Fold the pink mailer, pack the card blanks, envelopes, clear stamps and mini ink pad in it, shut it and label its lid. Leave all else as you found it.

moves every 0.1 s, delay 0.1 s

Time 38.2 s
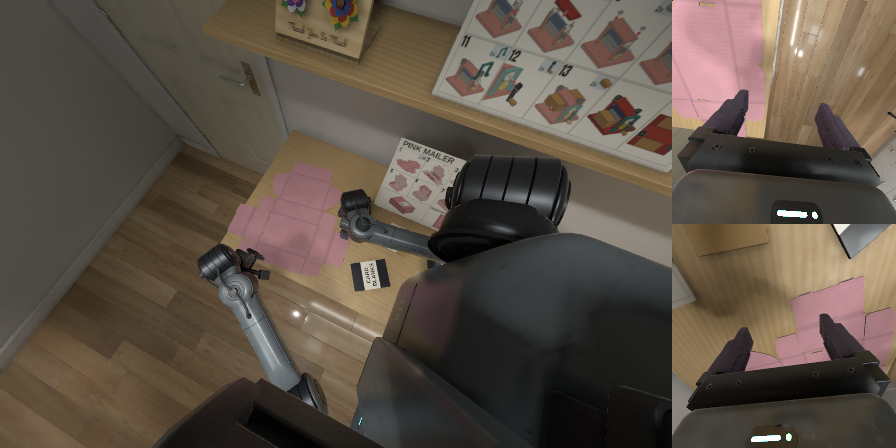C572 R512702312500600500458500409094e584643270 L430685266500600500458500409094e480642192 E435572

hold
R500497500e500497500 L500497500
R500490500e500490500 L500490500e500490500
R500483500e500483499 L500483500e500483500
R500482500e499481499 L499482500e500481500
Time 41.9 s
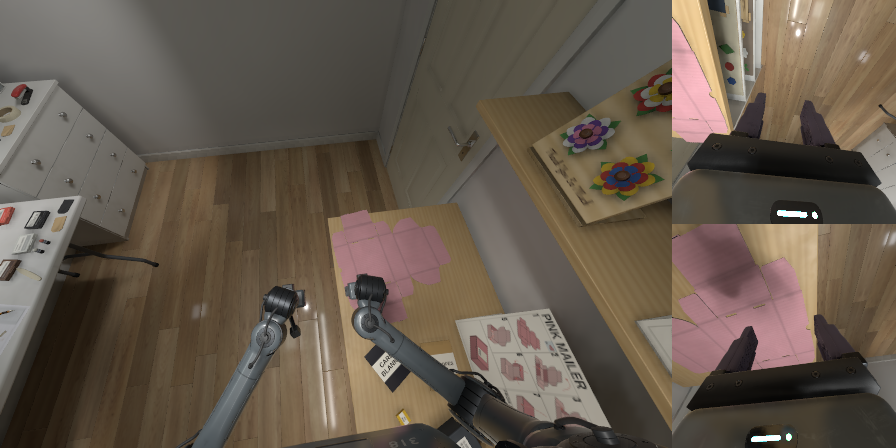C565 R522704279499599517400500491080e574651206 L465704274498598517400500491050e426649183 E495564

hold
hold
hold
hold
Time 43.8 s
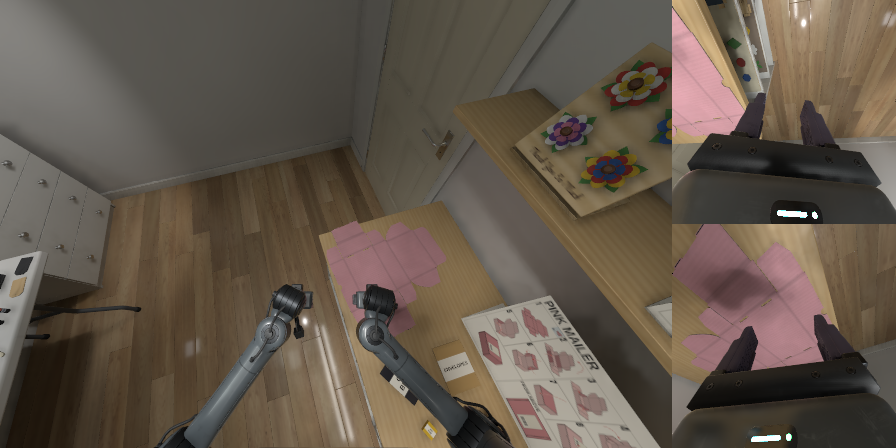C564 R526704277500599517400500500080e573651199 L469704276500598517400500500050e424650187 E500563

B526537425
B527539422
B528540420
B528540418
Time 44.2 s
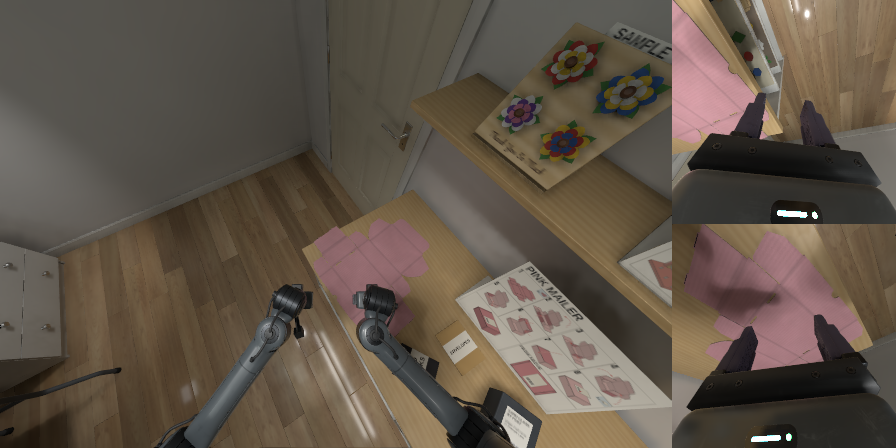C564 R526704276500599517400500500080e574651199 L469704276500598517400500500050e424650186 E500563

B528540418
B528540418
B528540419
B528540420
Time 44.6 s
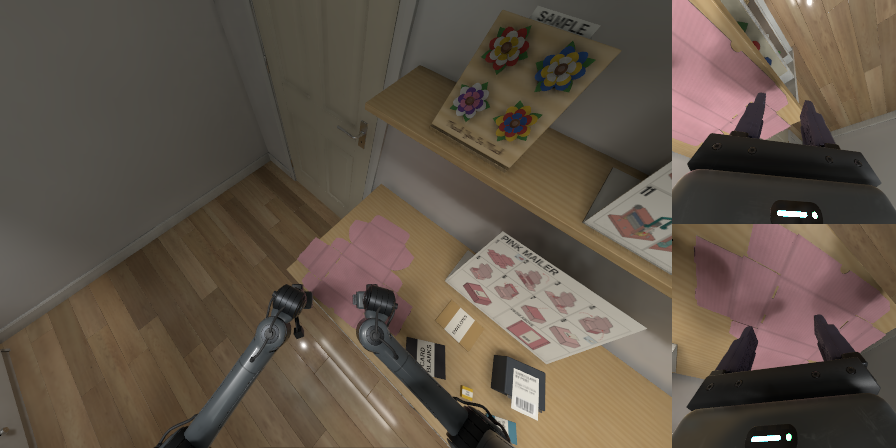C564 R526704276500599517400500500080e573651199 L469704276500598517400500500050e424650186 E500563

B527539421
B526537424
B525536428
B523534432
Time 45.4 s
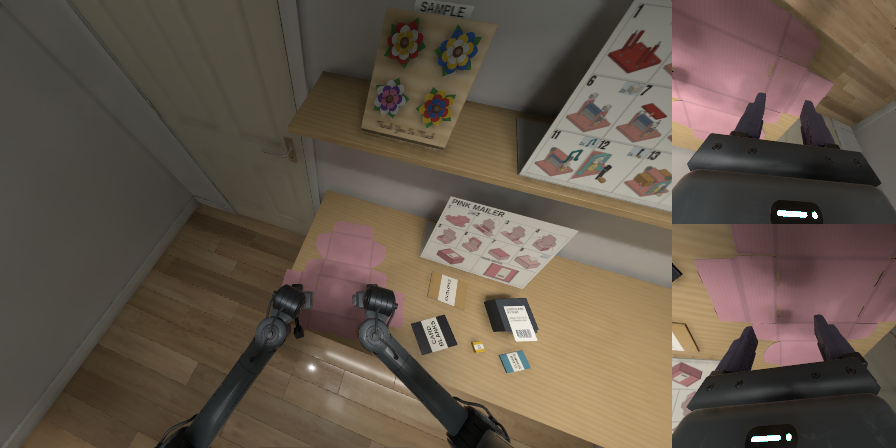C564 R526704276500599517400500500080e573651199 L469704276500598517400500500050e423650187 E500563

B513521458
B511518465
B509514472
B507511479
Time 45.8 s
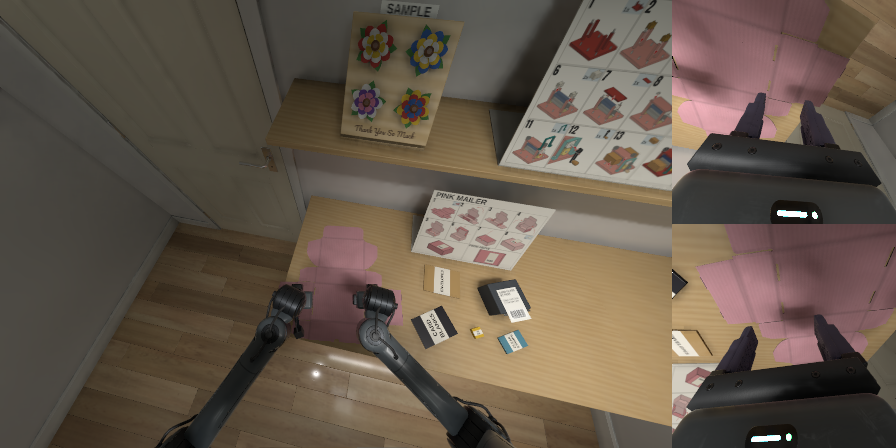C564 R526704277500599517400500500080e572651199 L469704276500598517400500500050e423650189 E500563

B505507486
B502503493
hold
hold
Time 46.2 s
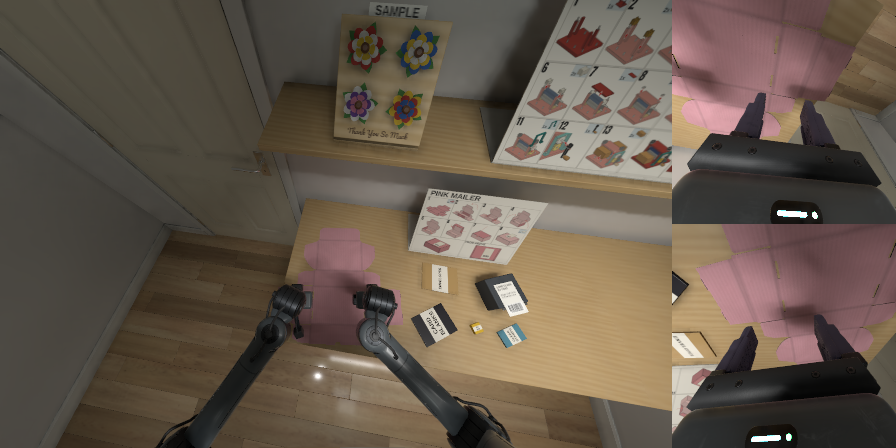C564 R526704277500599517400500500080e571651199 L469704277500598517400500500050e422650190 E500563

hold
hold
hold
hold
Re504499495
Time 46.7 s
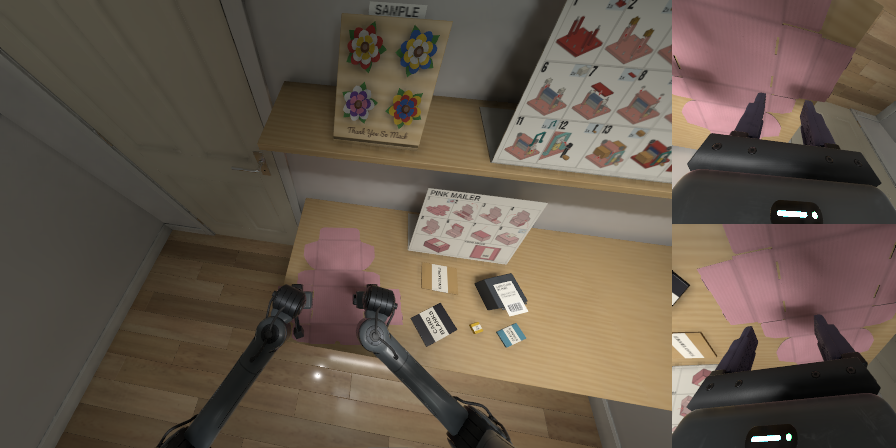C564 R526704277500599517400500500080e572651199 L469704276500598517400500500050e422650190 E500563

Re507499492
Re506499491
Re504499491
Re504499491
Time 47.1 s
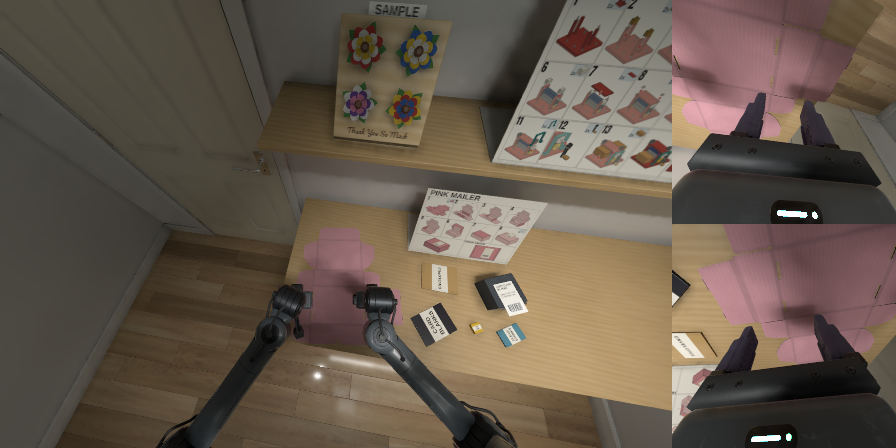C564 R526704277500599517400500500080e574651196 L469704276500598517400500500050e422650190 E500563

hold
Re502499493
hold
Re501499493
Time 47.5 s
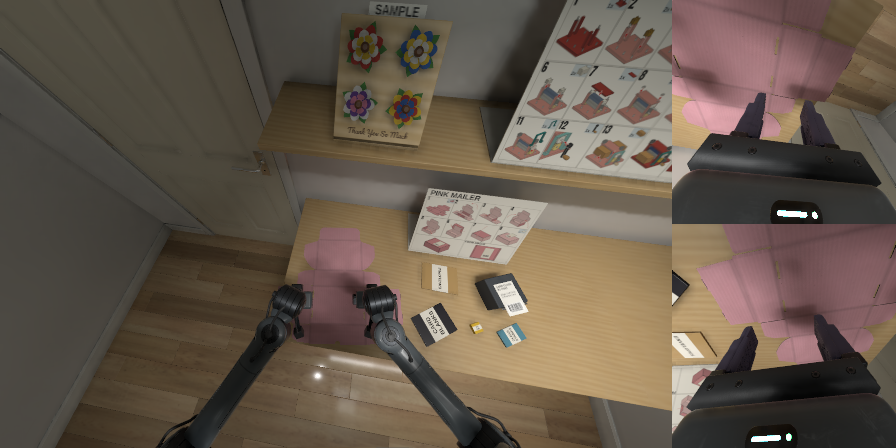C564 R526704277500599517400500500080e576650194 L469704276500598517400500500050e422650190 E500563

hold
hold
hold
R494508507502485504500e482501488 L506506490499512502500
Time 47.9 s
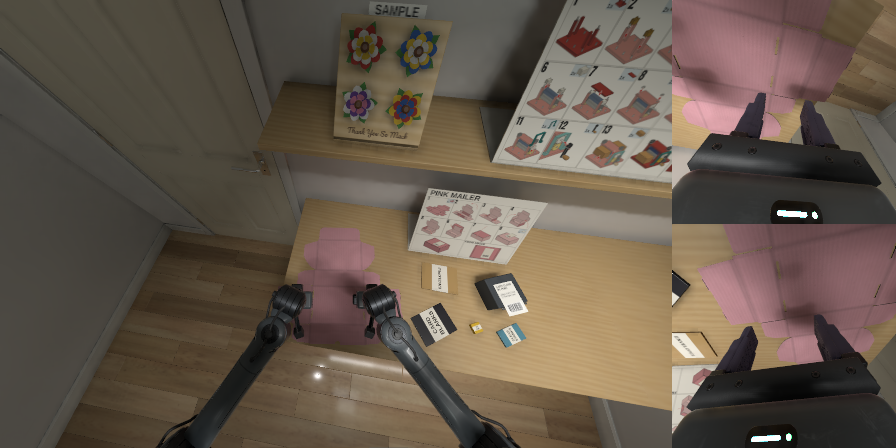C564 R526704277500599517400500500080e576650192 L469704276500598517400500500050e422650190 E500563

R490516513504471508500e465502483 L513512479498525503500
R488521512505463511500e454503487 L515515475497529504500
R487521511505463511500 L514515475498529504500
R488518513505466510500 L514513477498529503500
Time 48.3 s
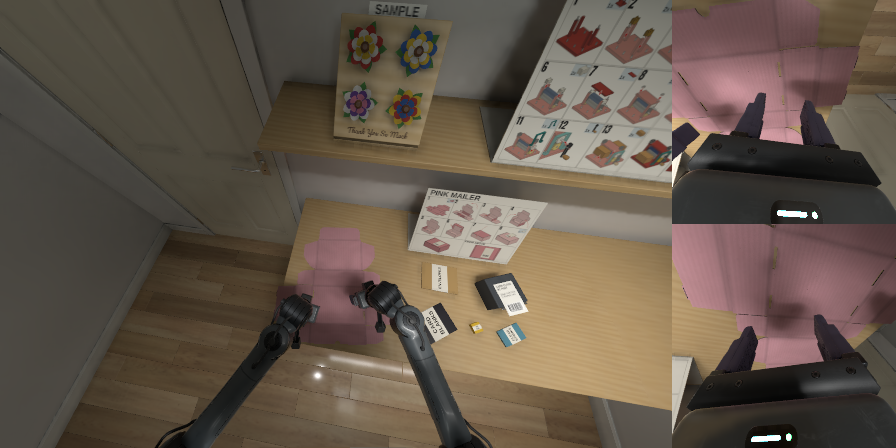C564 R522711281482596519409490460080e564651188 L474709268501599514406496535050e420649188 E500563

R488517513505467510500 L514513477497530503500
R489518511505466510500 L515514476497529504500
R488517511506466510500 L515515477498529504500
R486517509509468511500 L515517479498529503500
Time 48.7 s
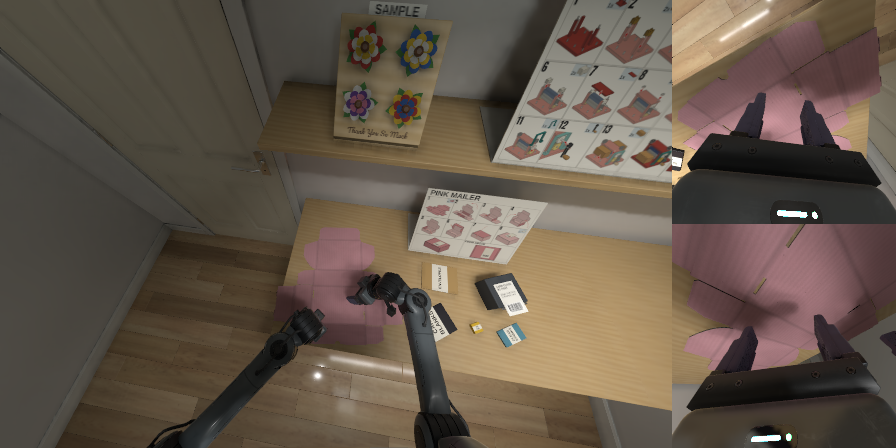C564 R517719287459591511443484419080e553652198 L480715257500599510432493573050e417648188 E500563

R484519506512470512500 L515519481498529502500
R483520504514471513500 L516521482499529502500
R483519505514473512500 L515523484499529502500
R490517504509484507500 L515523485499529502500
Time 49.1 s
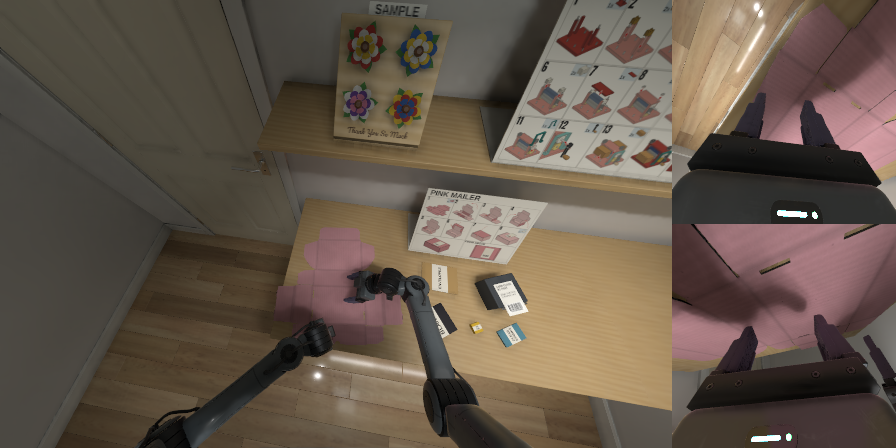C564 R509727289440580503488495401080e560651214 L487724249500600508471492595050e414649195 E500563

R497515501 L515521485499527502500
R499514498 L509513490499516501500
R498512500500500500500 L503504497499505500500
R499510500
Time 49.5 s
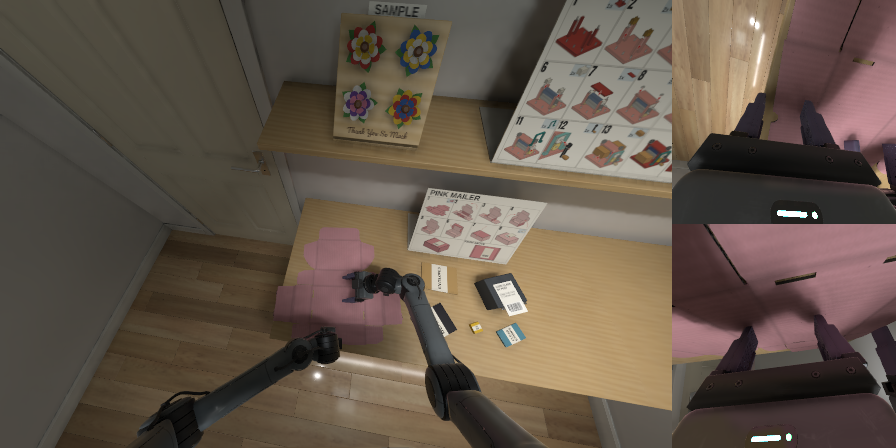C564 R507732290436577501498500400080e562649221 L492732244500600507502493600050e415649203 E500563

R499510500 L498500501500500500500
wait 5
L499499500
hold
hold
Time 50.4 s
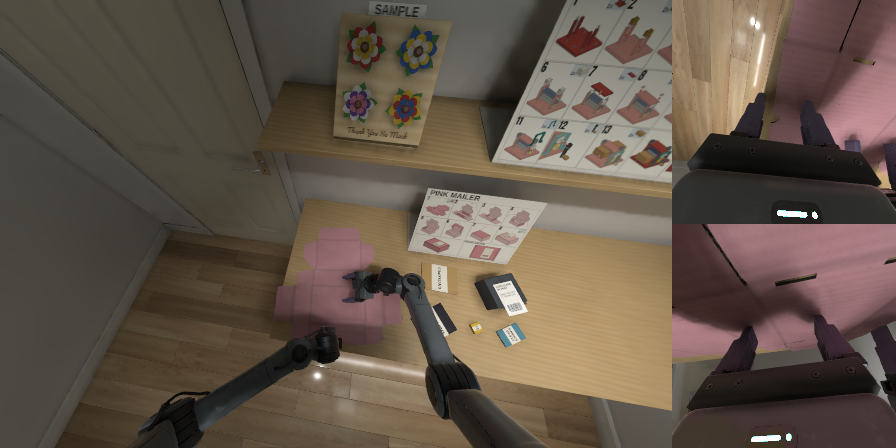C564 R507732290435576501498500400080e562649221 L492732244500600507502493600050e415649203 E500563

L499504501
L499509502
L499508504
L499504506
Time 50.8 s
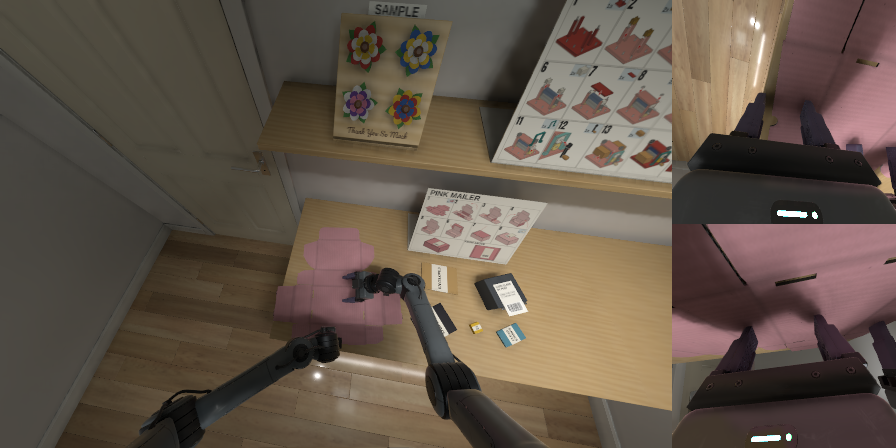C564 R507732290435576501498500400080e562649221 L492734245500600507502493600050e416649204 E500563

L499501510
L500500515
L500500513
hold
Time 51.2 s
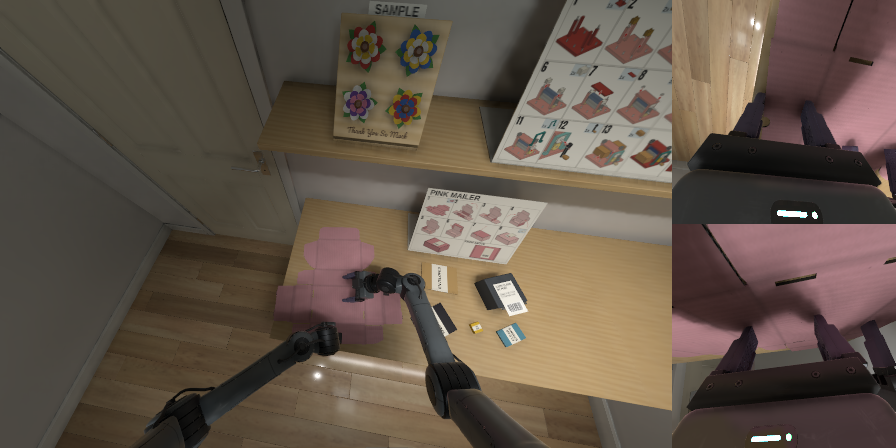C564 R507732290435576501498500400080e562649221 L492735248500600505503495600052e418650204 E500563

L500498507
L500497507
L500496506
L500496505
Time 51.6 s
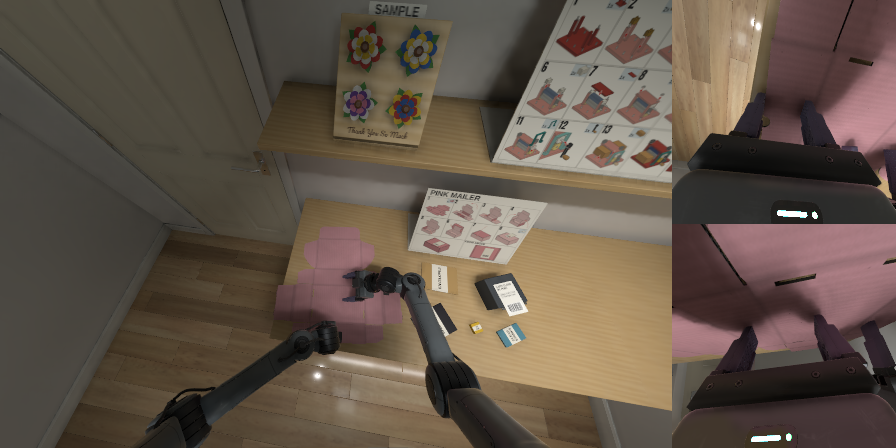C564 R507732291435576502498500400080e562649222 L492734248500600505503495600051e419650204 E500563

L500496505
L500495505
L500495505
L500495505
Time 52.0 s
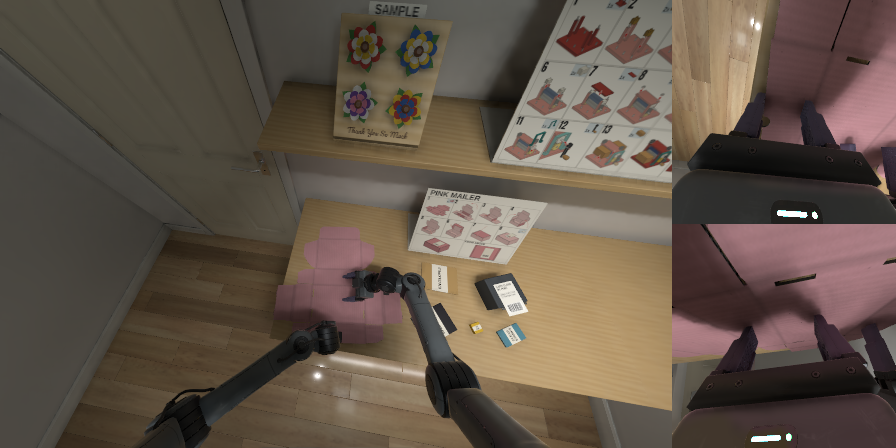C564 R507732291435576502498500400080e562649222 L492733249500600506503494600051e418650204 E500563

L500494505
L500494505
L500493506
L500493506
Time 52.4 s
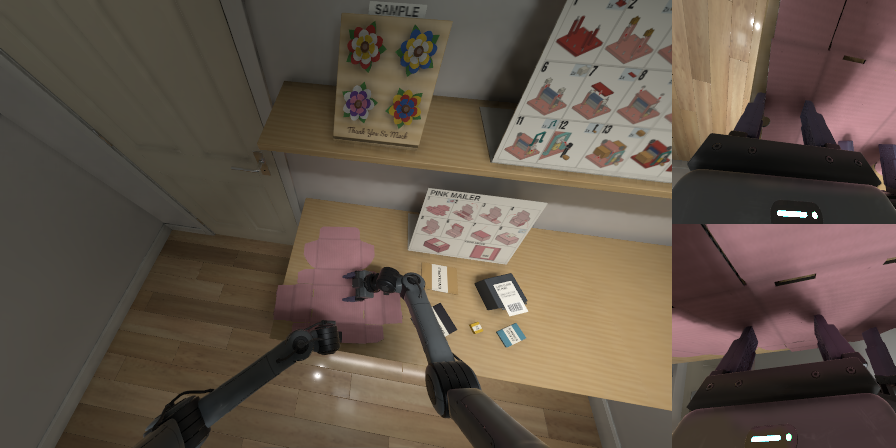C564 R507732291435576502498500400080e562649222 L492731249500600506503494600051e418650203 E500563

L500492507
L501492507
L501494506
hold
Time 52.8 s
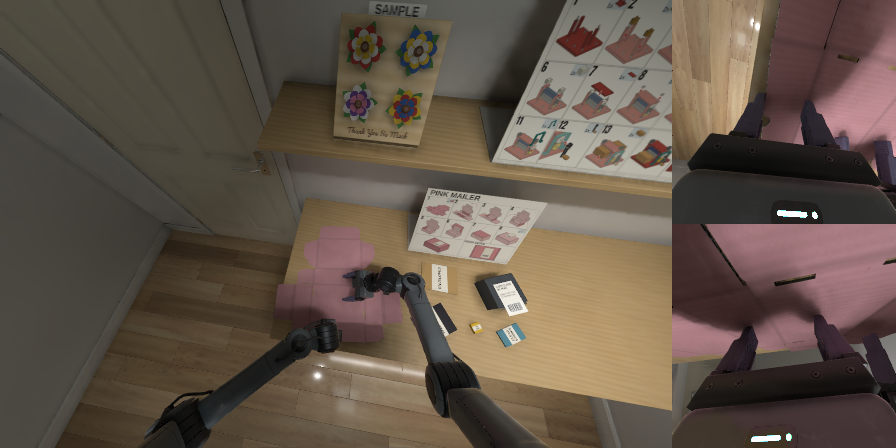C564 R507732291435576502497500400080e562649222 L492729250500600506503494600051e419650202 E500563

hold
L500492508
L500487512502500499500
L500486515
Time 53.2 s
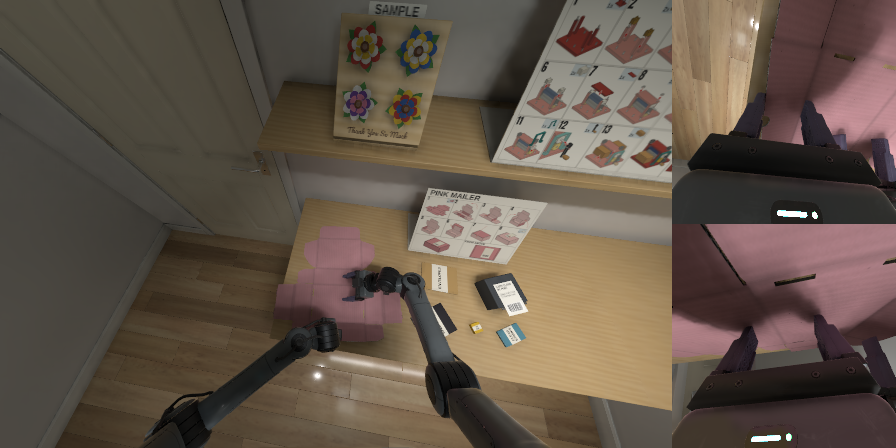C564 R507732291435576502497500400080e562649222 L492727251500600506503494600050e419650202 E500563

L500488512
L500488512
L500489515
L500490519
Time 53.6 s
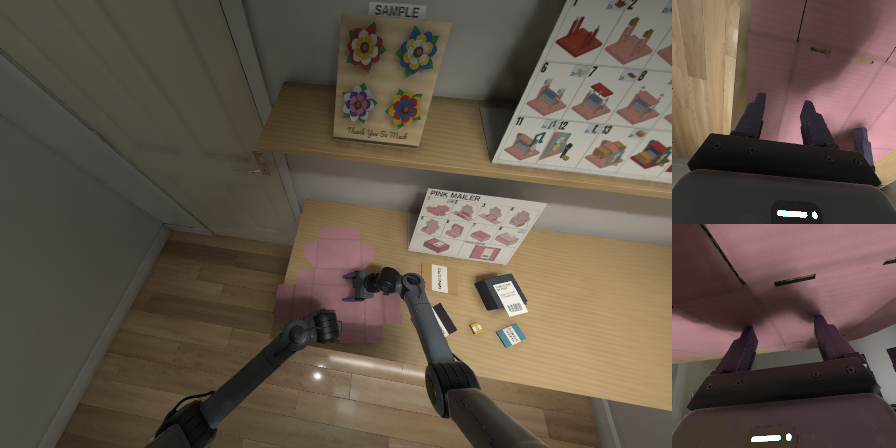C564 R507732291435576502497500400080e562649222 L492721258501600507503493600050e422650201 E500563

L500493522
L500498526
L500504528
L500510527
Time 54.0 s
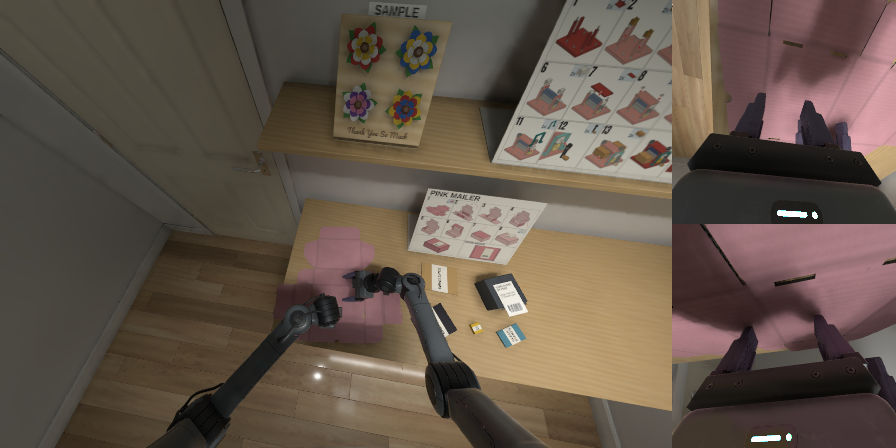C564 R507732291435576502497500400080e562649222 L492720268501600507503493600050e428651203 E500563

L500515522
L499515514
L499511507
hold
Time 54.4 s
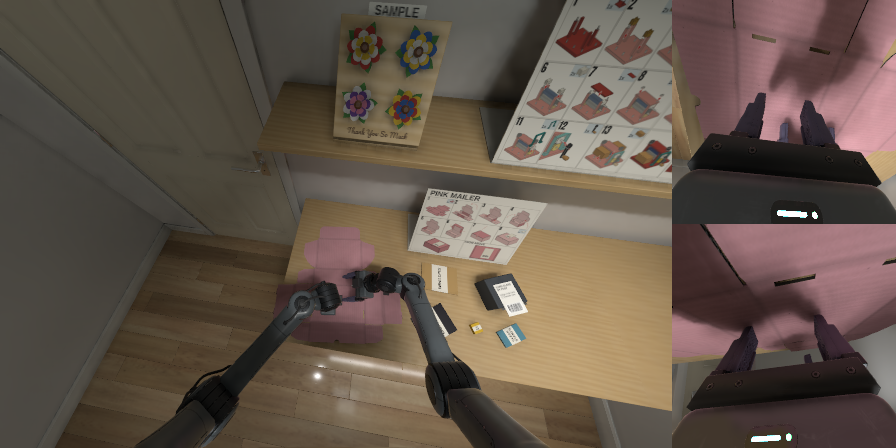C564 R507732291435576502497500400080e562649221 L493725277500600507503493600050e431651212 E500563

L498500497
L488493481
L476488465
L466493462
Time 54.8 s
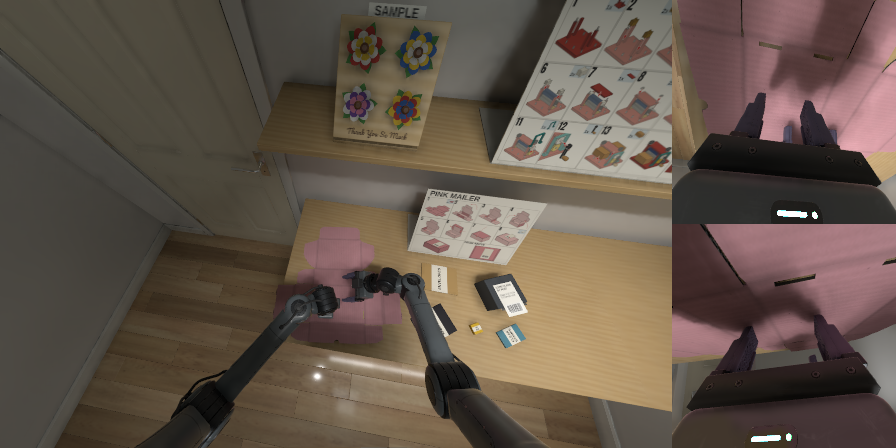C564 R507732291435576502497500400080e562649221 L489724272501600507503493600050e429651210 E500563

L461499468
L455505475
L455509480
L471506489
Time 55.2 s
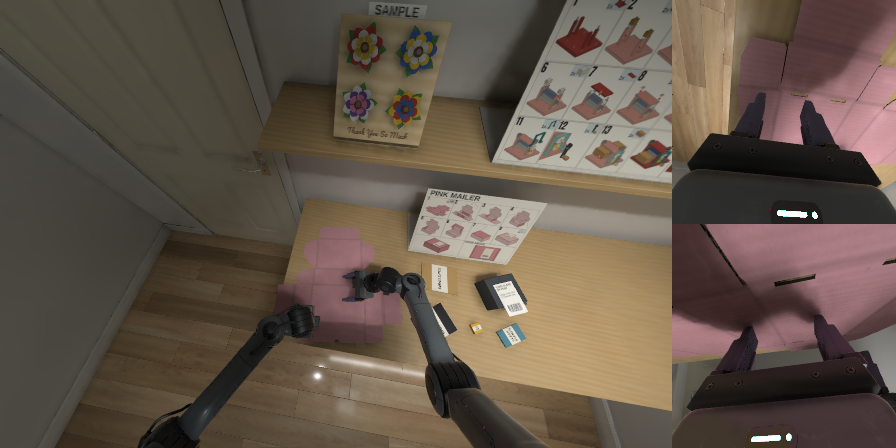C564 R507732291435576502497500400080e562649222 L472724259501600508503492600050e415649194 E500563

hold
hold
hold
hold
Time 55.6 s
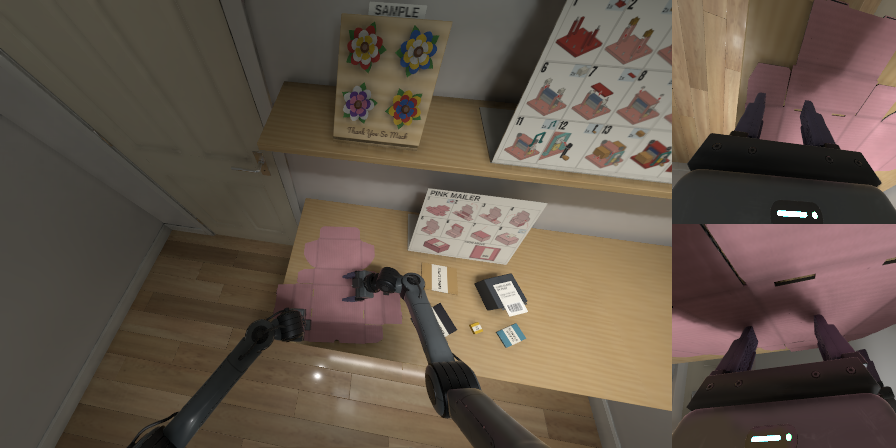C564 R507732291435576502497500400080e562649221 L467725258501600507503493600050e410647191 E500563

hold
L499501499
L499502498
hold
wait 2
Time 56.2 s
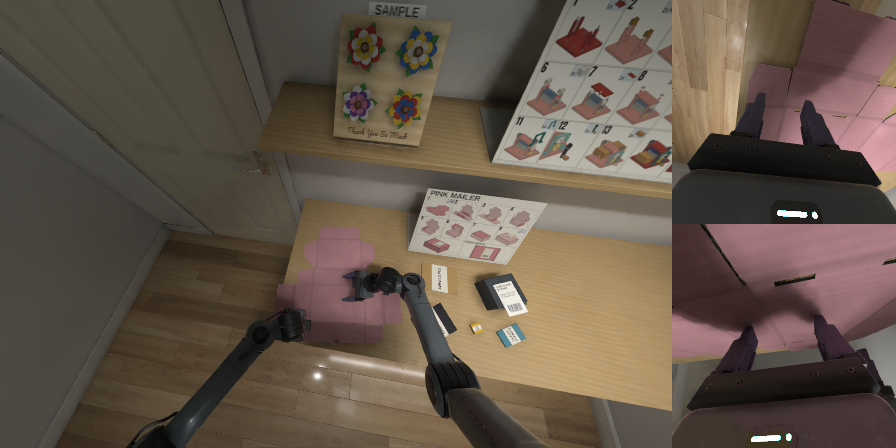C564 R507732291435576502497500400080e562649221 L467725258501600507503493600050e410647191 E500563

L511496481496500500500
L524494465494500501500
L534501469
L536511484500500500500
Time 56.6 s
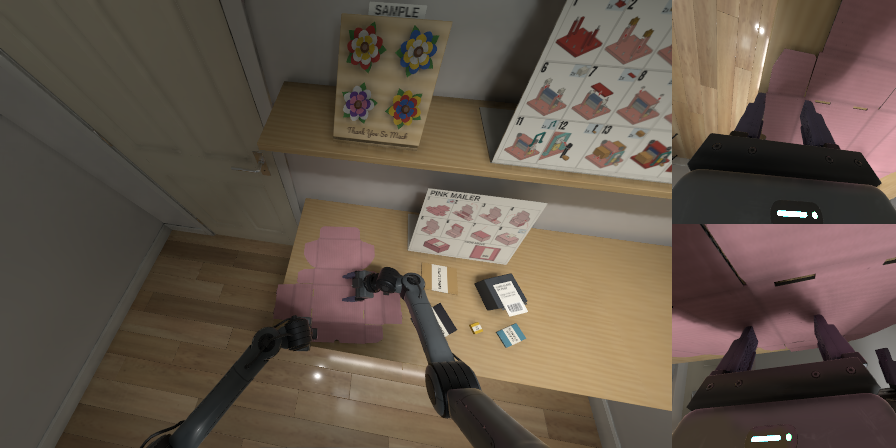C564 R507732291435576502497500400080e562649222 L475724248500600502503498600050e413647187 E500563

L539518492503500500500
L539521494504500500500
L523518499503500499500
L507514501501500499500
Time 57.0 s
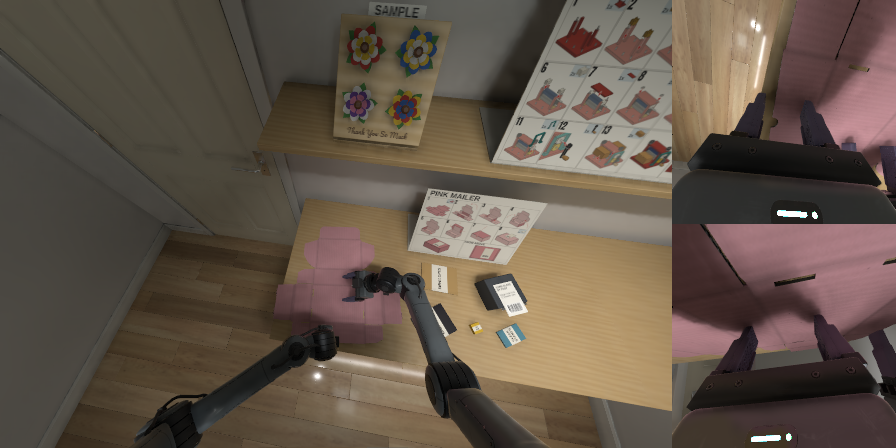C564 R507732291435576502497500400080e562649221 L491732245500600507503493600050e415649201 E500563

L499509502
L500504505
L500502510
L499501514
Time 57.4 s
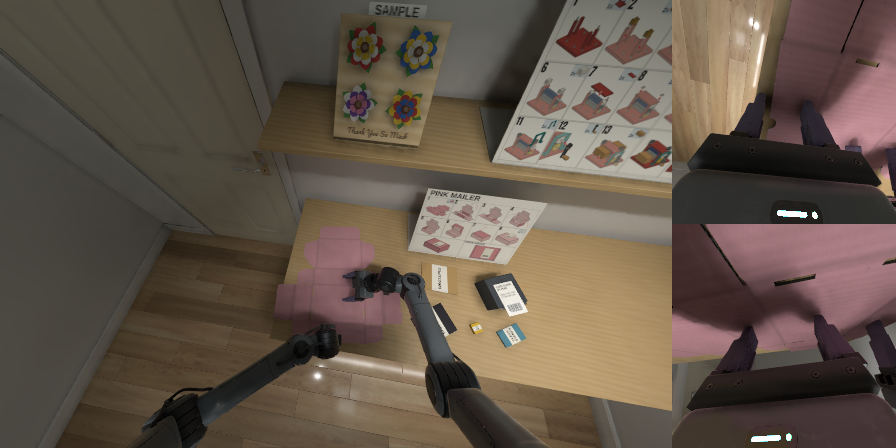C564 R507732291435576502497500400080e562649222 L492735247500600507503493600050e417649204 E500563

L499501513
hold
L499499506
L499498506
L499497506
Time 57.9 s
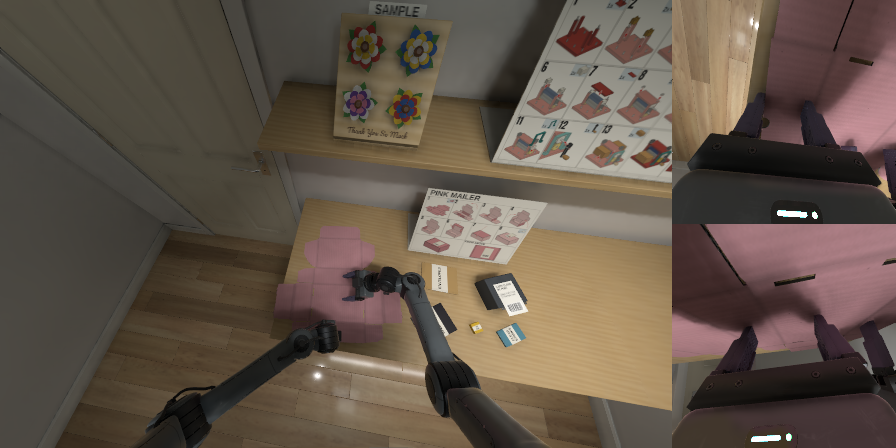C564 R507732291435576502497500400080e562649222 L492735249500600506503494600051e418650205 E500563

hold
L499496506
L499495506
L499495506
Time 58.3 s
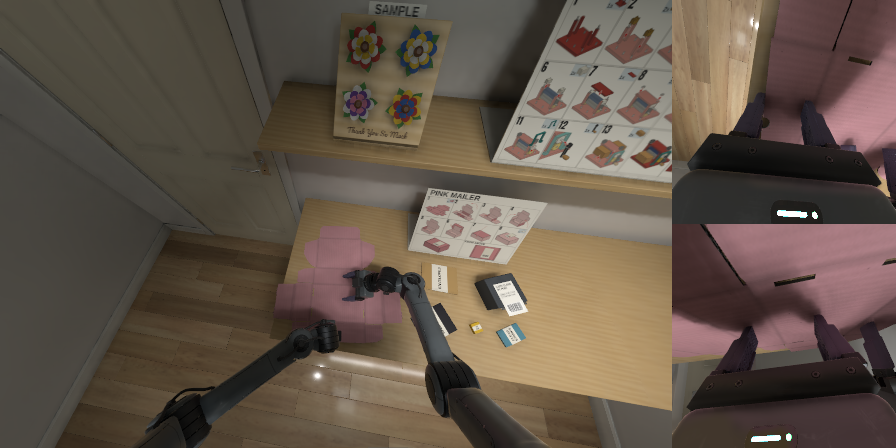C564 R507732291435576502497500400080e562649222 L492734249500600506503495600051e418650204 E500563

L499496506
L499495507
L499494507
L500493507
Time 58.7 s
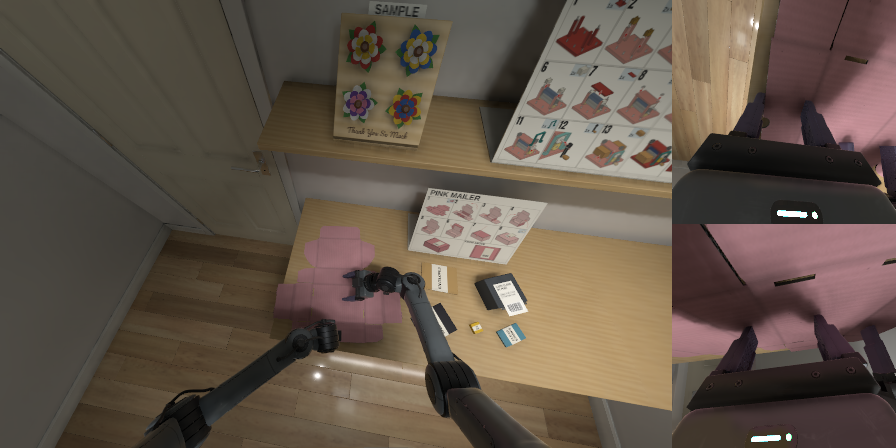C564 R507732291435576502497500400080e562649222 L492732250500600505503495600052e418650203 E500563

L500493507
L500493508
L500493508
L499494508
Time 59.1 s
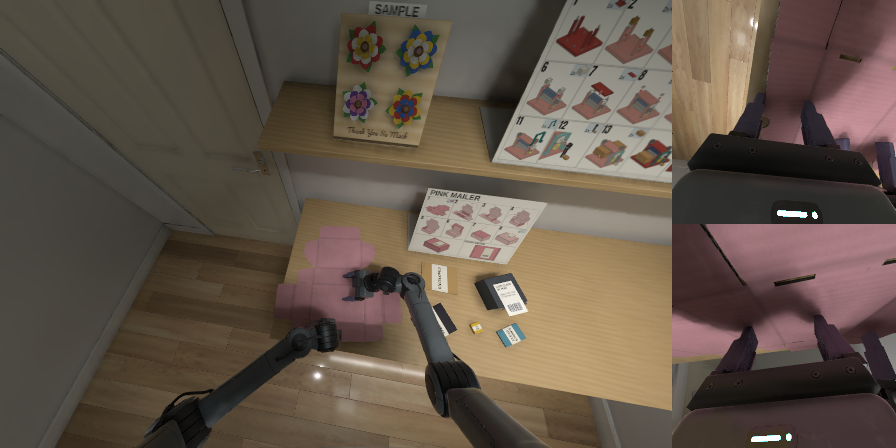C564 R507732291435576502497500400080e562649222 L492730250500600505503495600052e419650203 E500563

hold
hold
hold
L500493508502500500500
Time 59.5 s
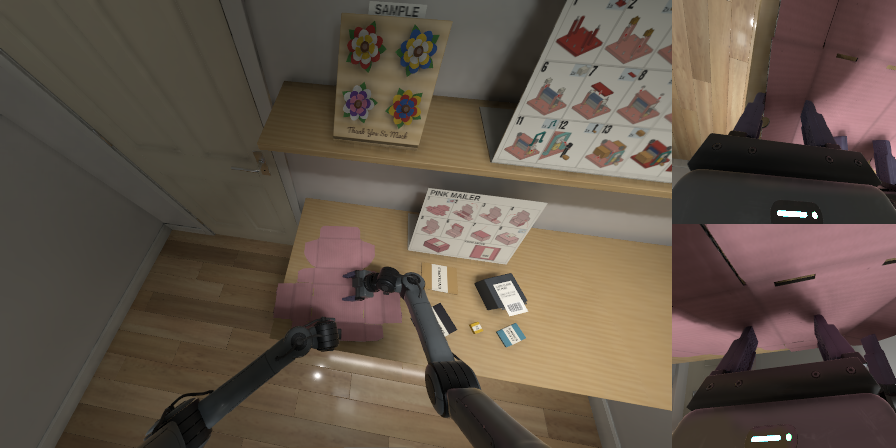C564 R507732291435576502497500400080e562649222 L492729251500600505503495600051e419650202 E500563

L500488510
L500486513
L500486515
L500487518
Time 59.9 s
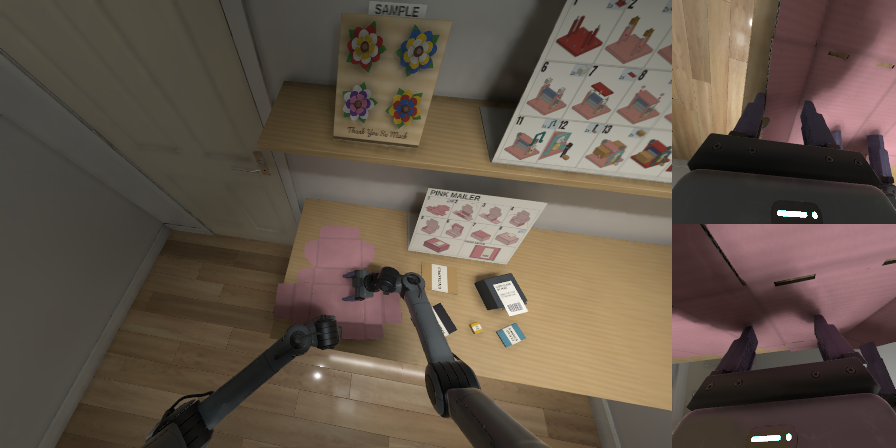C564 R507732291435576502497500400080e562649222 L492725253500600506504494600051e420650201 E500563

L500488521
L500490526
L500493528
L500498530501500500500
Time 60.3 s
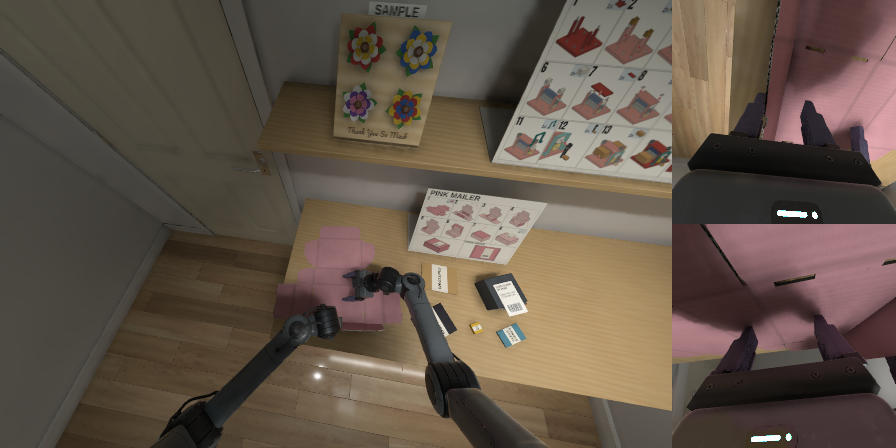C564 R507732291435576502497500400080e562649222 L492720260500600506504494600051e425651201 E500563

L500503530
L500510529
L500515524
L499515516
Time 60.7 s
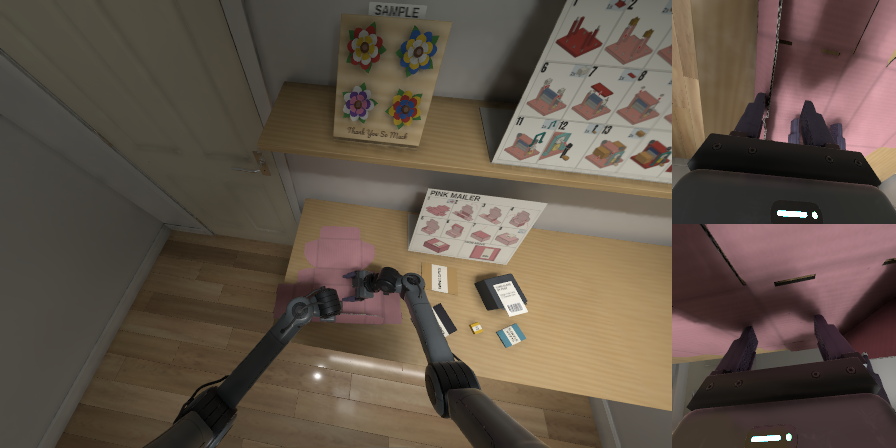C564 R507732291435576502497500400080e562649222 L493722273500600506504494600050e431651208 E500563

L499511508
L498507503
L496505498
L487498483
